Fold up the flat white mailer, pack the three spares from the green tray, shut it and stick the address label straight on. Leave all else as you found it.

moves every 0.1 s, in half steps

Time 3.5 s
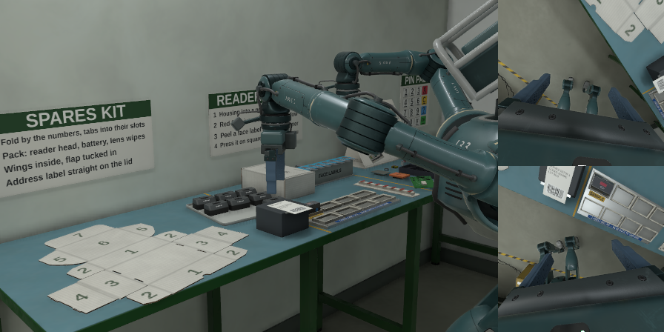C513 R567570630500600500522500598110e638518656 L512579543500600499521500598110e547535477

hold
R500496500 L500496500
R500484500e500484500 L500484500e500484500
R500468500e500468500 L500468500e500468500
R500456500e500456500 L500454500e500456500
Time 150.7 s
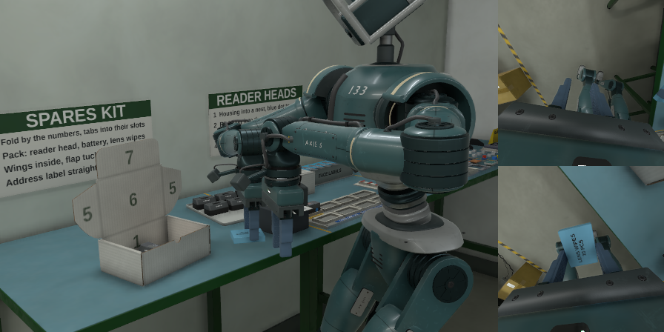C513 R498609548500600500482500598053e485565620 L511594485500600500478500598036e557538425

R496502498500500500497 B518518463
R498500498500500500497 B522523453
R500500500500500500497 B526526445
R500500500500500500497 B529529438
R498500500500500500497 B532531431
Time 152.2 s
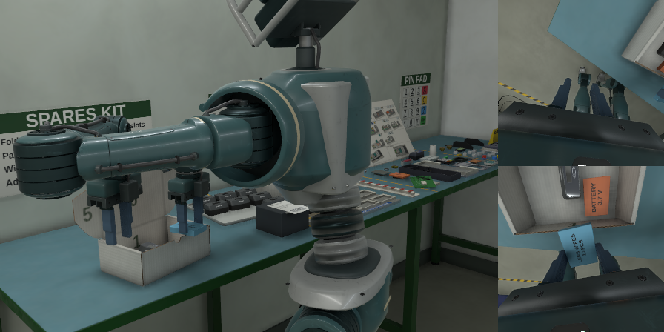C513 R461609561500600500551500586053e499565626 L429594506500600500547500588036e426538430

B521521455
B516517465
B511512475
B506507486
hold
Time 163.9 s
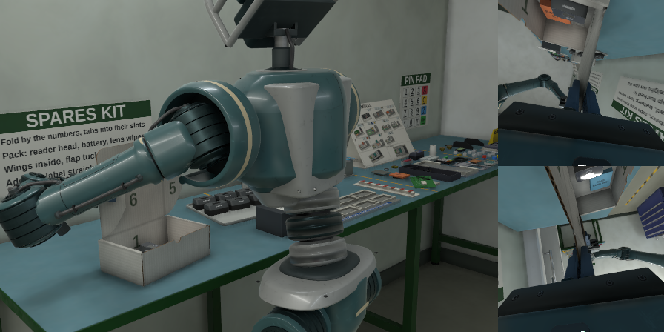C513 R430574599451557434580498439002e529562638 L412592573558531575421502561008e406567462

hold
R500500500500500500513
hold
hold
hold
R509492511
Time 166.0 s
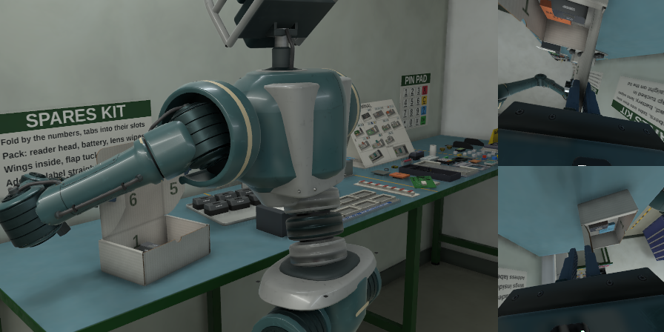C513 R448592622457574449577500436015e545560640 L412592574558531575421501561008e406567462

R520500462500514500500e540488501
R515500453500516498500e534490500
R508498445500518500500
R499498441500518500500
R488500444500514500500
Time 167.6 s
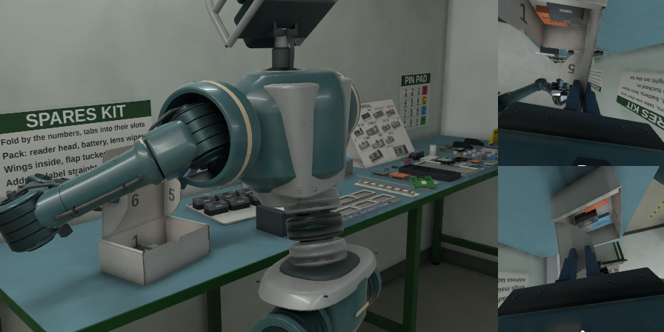C513 R450594600449574457564500423015e551560639 L415592571554531578421486560008e407567456

R524530483 L526510481522500533500
R522532482 L524512483522500533500
R520534486 L524514483522500533500
R518536486 L524518485524500533500
R518536488 L524520485524500533500
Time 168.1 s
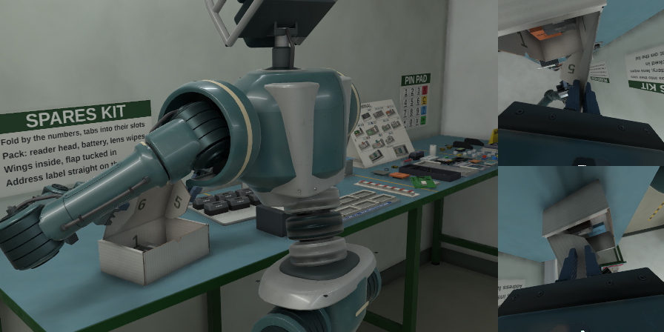C513 R455602595449574457564500423015e556561638 L421595566545528585430452553008e412571447

R515536490 L522522486523500531500
R511538493 L519522488523500531500
R507534493 L515522490519500526500
R505528494 L511520491516500522500
R502516498 L506512497509500513500
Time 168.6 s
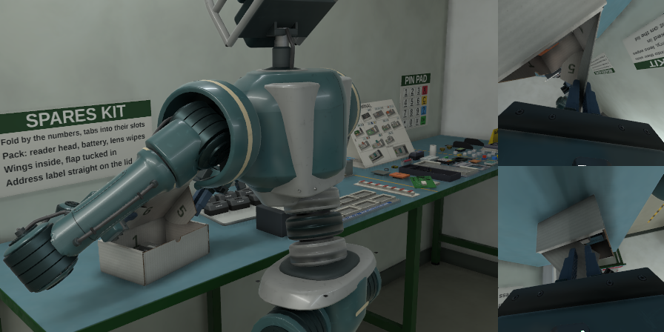C513 R458611593449574457564500423015e559563637 L426599563539523589445428542008e418577441

hold
R500500500
hold
R502496502504498500485
R511480513512490499500
R522460523522482501500
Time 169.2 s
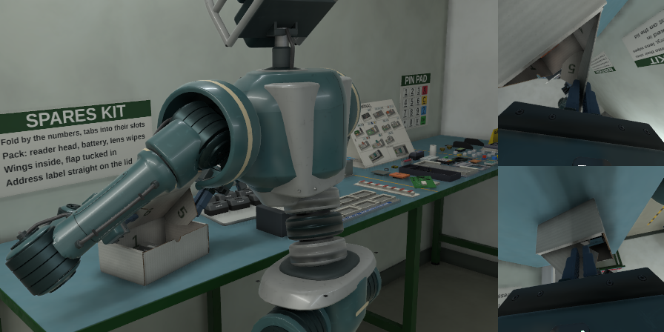C513 R460610594450576458566502425004e559562637 L427600563538522590447426541008e419577440

R526444521528476501500 L500504500502500500500
R525438511530474499500
R520434500530474499500
R517432492530474499500 L498502502
R516430488530474501500
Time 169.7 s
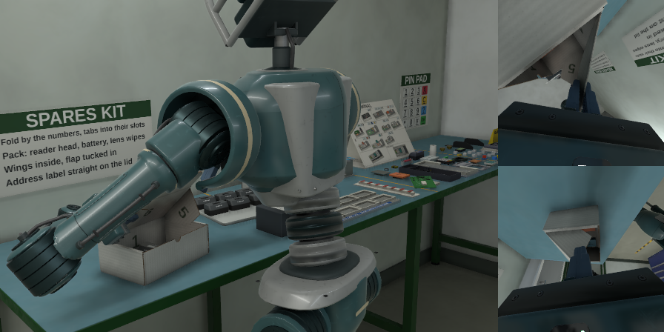C513 R465594596458585469581520445000e559554639 L427600563538522590447426541008e419578440

R514430485530474501500
R514430485530474499500
R514432485528474499500
R506440483530474499500
R497454475530474499500
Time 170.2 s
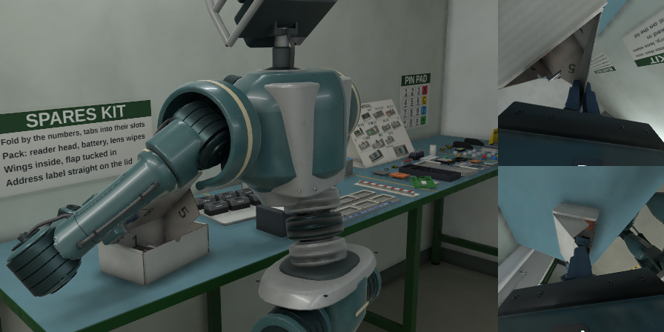C513 R469576592463591484591532473000e548549642 L427600563538522590447426541008e419578440

R478474465530474499500
R463490457528474501500
R453500452528474501500
R450506448530476501500
R450508446530476499500e387474469
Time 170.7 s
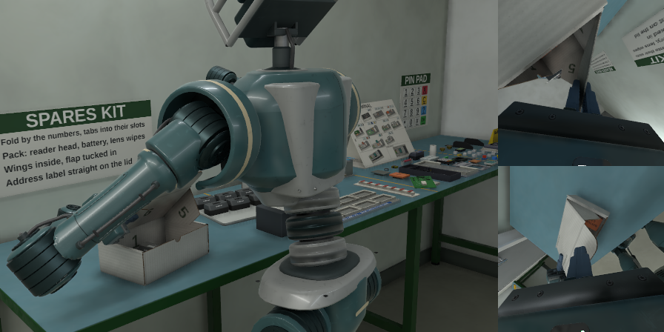C513 R460573581464593501593536505000e520548639 L427600563539522590447426541008e419578440

R454510444528476499500e401454466
R468518446518484500500e422468465
R484526448
R501530460500498502500
R513532475
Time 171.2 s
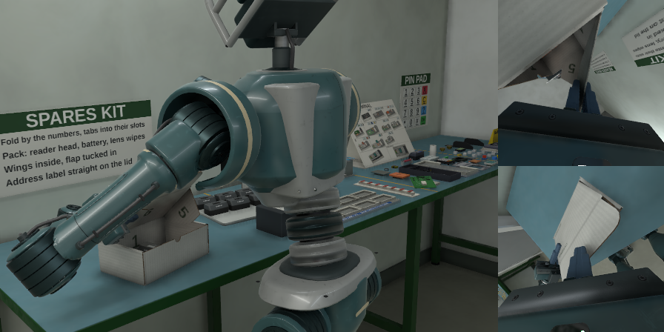C513 R453579568463592510592534520000e501543631 L427600563539522590447426541008e419578440

R518536486
R516544488
R509558493
R504564498
R500546502
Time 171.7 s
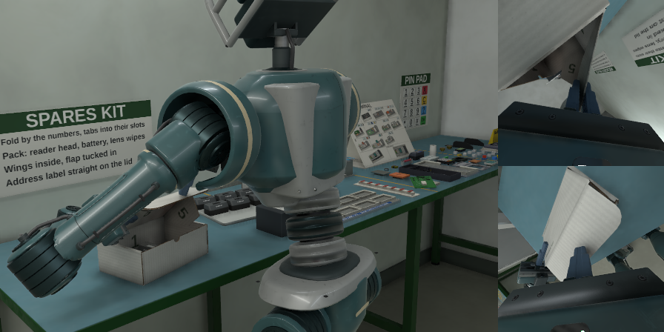C513 R457590565463592509591535521000e502550631 L426600563538522590448425541008e419578440

hold
hold
R500502502
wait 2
L502496500
hold
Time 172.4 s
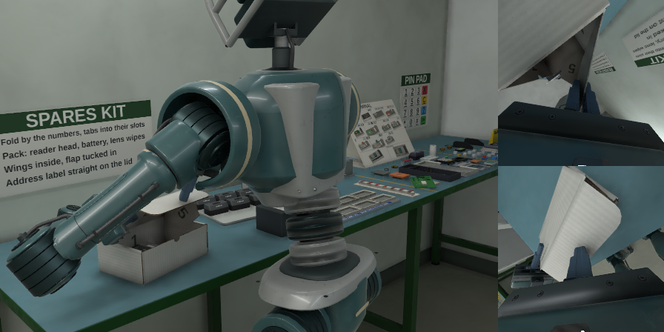C513 R457593566463592509591535521000e503551631 L426600563538522590447425541008e419578440

hold
hold
R496528504
R493550505
R486554513 L502500500502500500500
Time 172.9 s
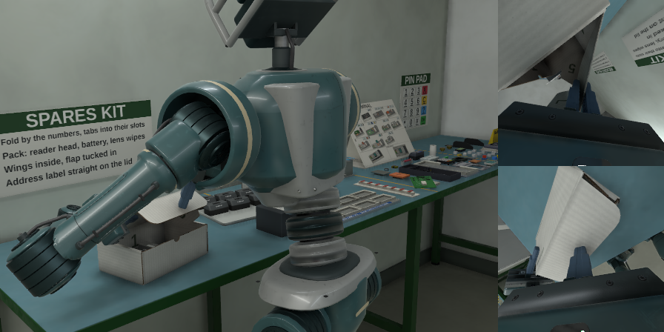C513 R456598566462592509591535521000e504554631 L427600563538522590448425541008e419578440

R480544516 L502500500502500500500
R480536518 L504502498506500505500
R482534514 L506506497509500509500
R489532509 L509510495513500514500
R495532506 L511514493514500516500
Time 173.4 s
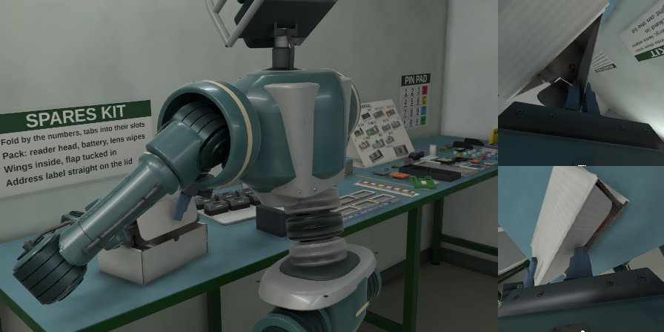C513 R452606569462592509591535521000e506558631 L428602562536519591455418535008e422580439

R502530502 L511516493514500518500
R504528498 L511516495514502518500e523522493
R506528497 L509516495514502518500e523522497
R509526495 L509516495514502518500
R509522495 L508514497512502516500
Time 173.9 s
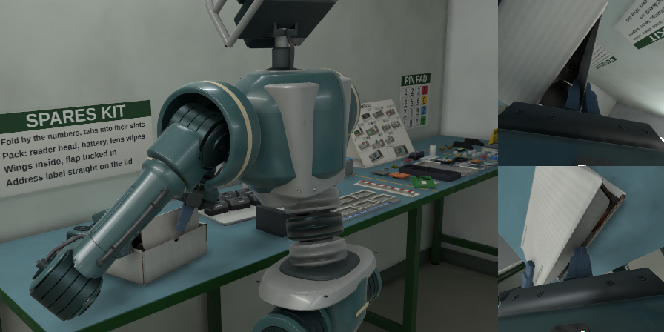C513 R454613567463592508591535521000e507561630 L429606561533514593469408525008e428586437

R509512495 L506512497509502511500
R515486490
R524458485
R520432486
R509422495
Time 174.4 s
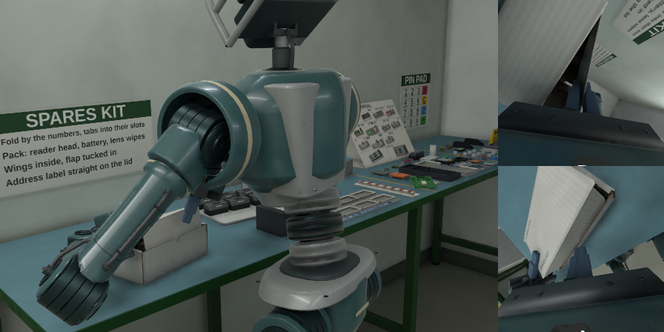C513 R458604565463592509591535521000e505560630 L430607560533512594472406522008e430588437

R484436512
R463462528
R447484540
R447496540
R467514524
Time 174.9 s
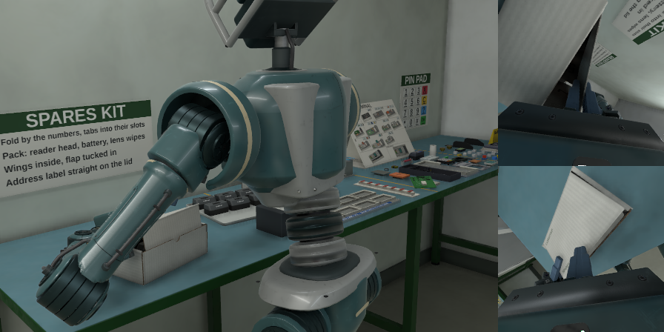C513 R448597572463592509591535521000e505553632 L430607560533512594472406522008e430588437

R487526509
R498522502
hold
R502500500
hold
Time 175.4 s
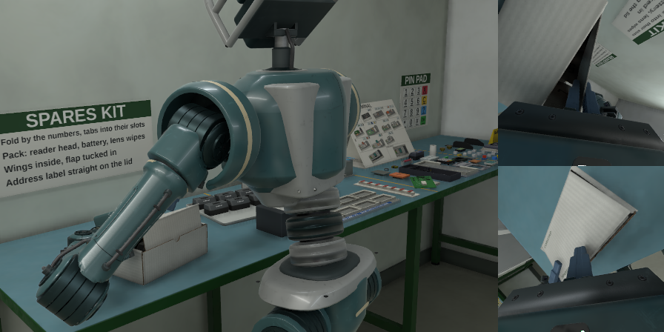C513 R448601573463592509591535521000e506555632 L430607560533512594472406522008e430588437

L500500500500500500500
hold
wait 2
R498504502 L500500500500500500526
R498510502500498500500 L498500496
L493498473
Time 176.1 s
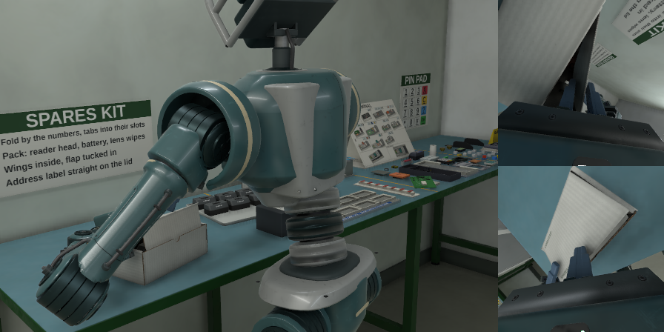C513 R447601573462592508591535521000e506555632 L430607560533513594472407522025e430588437

R500506502 L484496448
L478494433
L476490431500502500500
L475490441498502504500
L475488455491504507500
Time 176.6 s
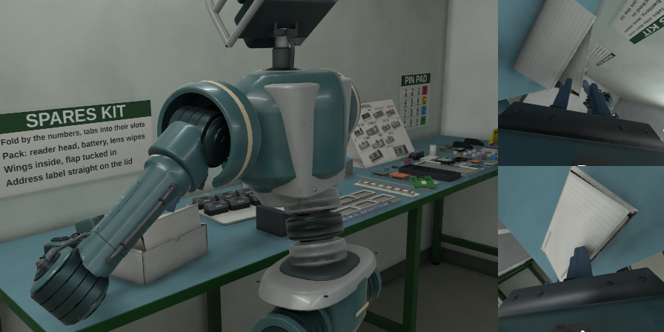C513 R447601573462592508591535521000e507555632 L424605543533515593474406524034e433581425

L483488474484508512500
R502506500 L487490488476512517500
R504520498 L490494499471512521500
R508536497 L488492501471512521500
R509544495 L490490501471512521500
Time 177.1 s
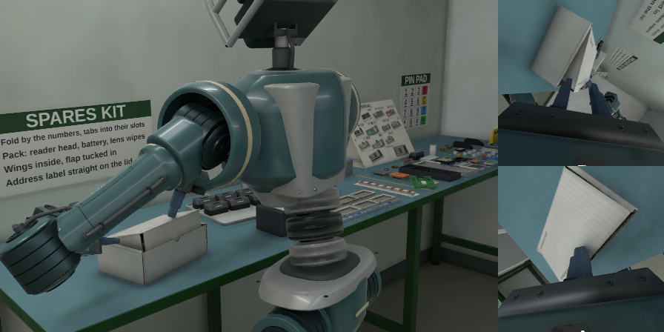C513 R448606572463592508591535521000e507557632 L420602541538540583493411546034e425569424

R507544495 L488490501471512521500
R504542496 L490490503471512521500e467474522
R502538498 L490490503471512521500
R500534500 L488490503471512523500
R500528500 L488492503471512523500
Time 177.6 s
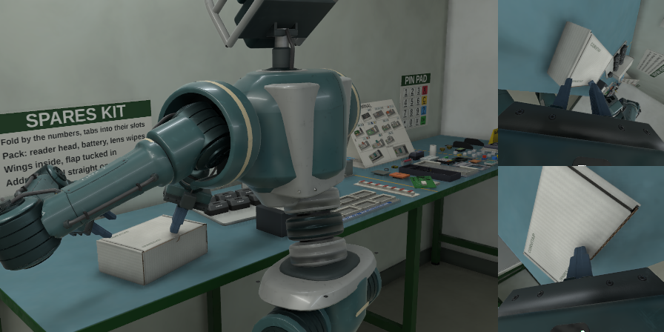C513 R449616571463592508591535521000e509562631 L417600541535567565515427567034e416563431

R500516500 L488492503471512521500
L490490503471512521500
R500504500500500498500 L490490501471512521500
L488490503471512521500
L488490503471512521500
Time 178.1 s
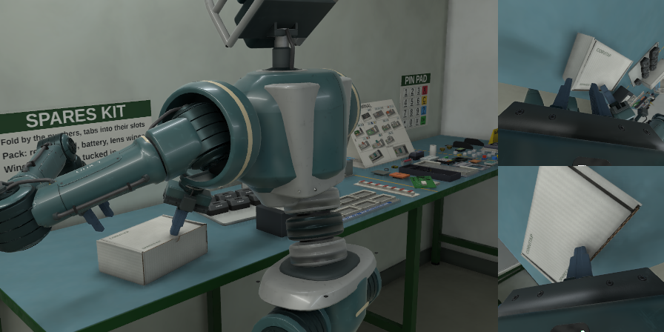C513 R449617571463592509591535521000e509563631 L414597542526587542535451580034e409561444

L488490503471512521500
L490490501471512521500
L490490503471512521500
L488490503471512521500
L488492503471512521500
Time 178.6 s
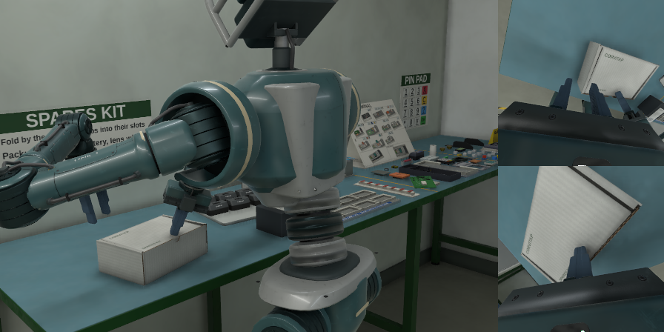C513 R449617571463592509591535521000e509563631 L411595542511598515551481584034e403558459

L488492501471512523500
L490492501473512521500
L494494501482508512500
hold
L498500500
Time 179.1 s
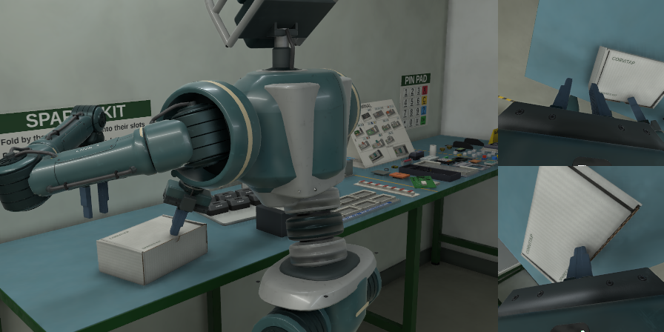C513 R449617571463592508591535521000e509563631 L410593543500600500558500582034e401554470

hold
R502500502500500500534
R502478516
R506454535500498500500
R513444558497500508500
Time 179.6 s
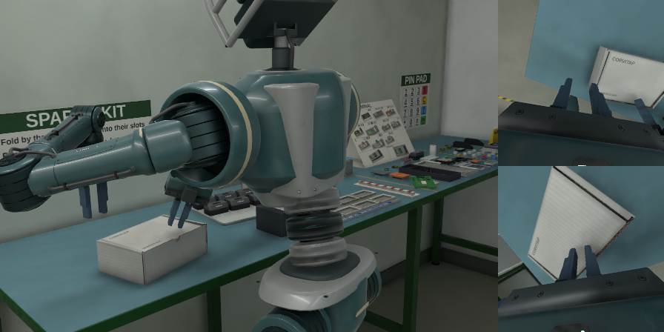C513 R450611576462592508591535522020e511560633 L409593543500600500558500582034e401554470

R524452575494502517500
R534470590493504525500
R539482597491504529500
R541488601490506533500
R541488601488506533500
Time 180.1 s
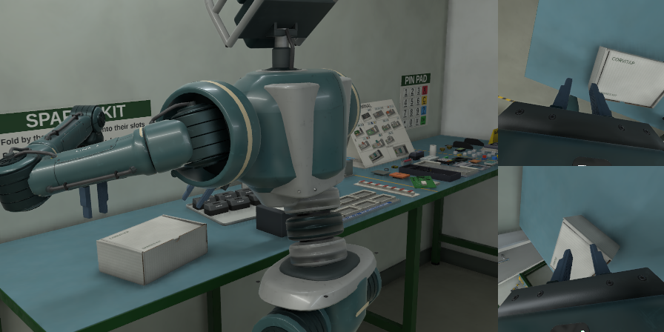C513 R459604600441581503580558514034e548552641 L409593543500600500558500582034e401554470

R545490600488506533500
R549488598488506533500
R560490591490504533500
R567490582492504531500
R573494567499502524500
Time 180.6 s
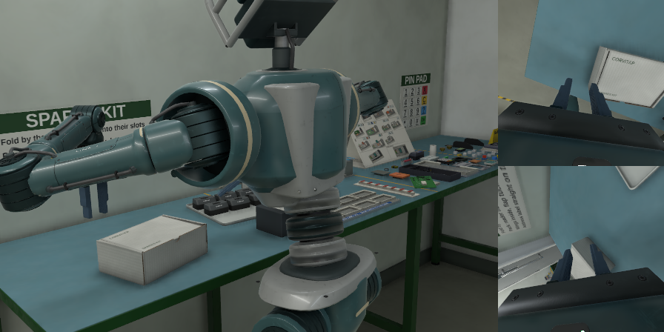C513 R474601623421561499561579504034e584538631 L409593543500600500558500582034e401554470

R572496553504498517500
R568496542507498513500 L500500500
R562496535507498513500
R557498529505498511500e508440483
R558500525505498509500e502444486
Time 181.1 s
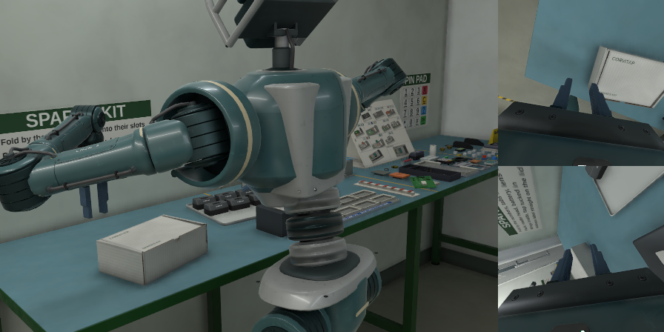C513 R491600633414552501551585509034e593523623 L409593543500600500558500582034e401554470

R573498531507500511500
R593498535508498515500
R603500532508498515500
R602504524506498517500
R592506509502506518500
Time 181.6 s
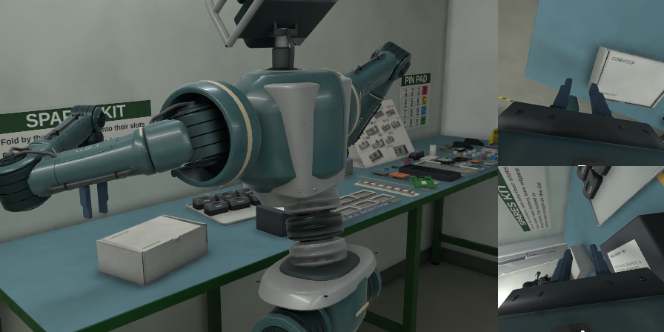C513 R515600641408539504540591515034e594513618 L409593543500600500558500582034e401554470

R582510489496514520500
R569514474488520521500
R563516463483524522500
R560518455483526522500
R559520446483526522500e505538509
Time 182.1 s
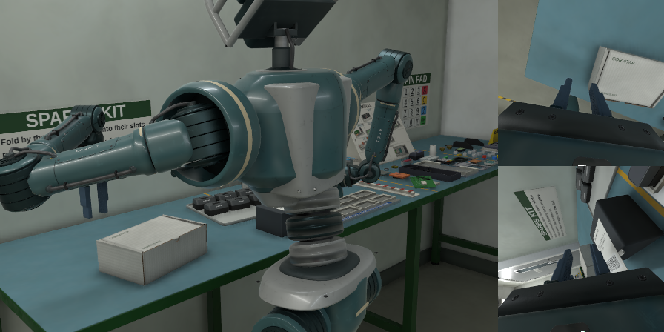C513 R533604632405523521523597498034e596516618 L409593543500600500558500582034e401554470

R555524444481526522500e493550523
R547528445482522520500e478564538
R534538450486502513500e467562544
R517544454491482505500
R503548456494470501500
